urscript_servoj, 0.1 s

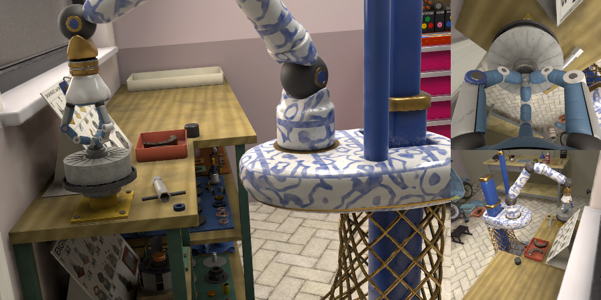R joints -37 32 -33 89 18 65 168, 542 118 950, 0 -1 -100, -98 -22 0, 14, tips 0 -16 132, 13 7 132, -13 7 132. Torso joints 478. Camera 325 1209 1225, -5 -96 -28, -99 8 -7
servoj([-0.6424, 0.5555, -0.5680, 1.5519, 0.3128, 1.1278, 2.9276])
rq_move(230)
set_thumb([0.000, -0.016, 0.132])
set_index([0.013, 0.007, 0.132])
set_middle([-0.013, 0.007, 0.132])
set_torso([0.478])

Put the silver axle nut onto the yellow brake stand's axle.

servoj([-0.6342, 0.5546, -0.5541, 1.5494, 0.3055, 1.1264, 2.8771])
rq_move(227)
set_thumb([0.000, -0.017, 0.132])
set_index([0.014, 0.007, 0.132])
set_middle([-0.015, 0.007, 0.132])
